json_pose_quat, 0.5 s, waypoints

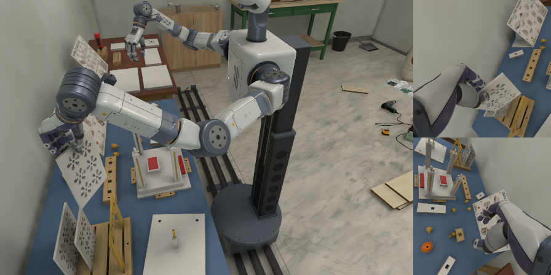R 499 -380 388, 0 0 -100, 64 77 0, 42, tips 15 18 124, 24 75 126, 6 75 125, -10 40 66, -22 40 59. L 687 360 456, 3 -2 -100, -79 61 -3, 2, tips 15 -37 125, 21 -54 126, 4 -54 125, -13 -50 122, -28 -50 109. Base. Camera 476 942 895, -18 -76 -63, -97 24 -1
{"right": {"position": [0.499, -0.380, 0.388], "rotation": [0.001, -0.341, -0.940, -0.002], "gripper": 0.042, "thumb": [0.015, 0.018, 0.124], "index": [0.024, 0.075, 0.126], "middle": [0.006, 0.075, 0.125], "ring": [-0.010, 0.040, 0.066], "little": [-0.022, 0.040, 0.059]}, "left": {"position": [0.687, 0.360, 0.456], "rotation": [0.009, -0.443, 0.896, -0.014], "gripper": 0.002, "thumb": [0.015, -0.037, 0.125], "index": [0.021, -0.054, 0.126], "middle": [0.004, -0.054, 0.125], "ring": [-0.013, -0.050, 0.122], "little": [-0.028, -0.050, 0.109]}, "base": [0.000, 0.000, 0.000]}

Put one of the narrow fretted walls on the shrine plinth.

{"right": {"gripper": 0.043, "ring": [-0.010, 0.040, 0.065], "little": [-0.021, 0.040, 0.058]}, "left": {"position": [0.607, 0.186, 0.462], "rotation": [0.003, -0.233, 0.972, -0.019], "gripper": 0.000, "thumb": [0.015, -0.047, 0.121], "index": [0.021, -0.046, 0.123], "ring": [-0.012, -0.048, 0.121]}}
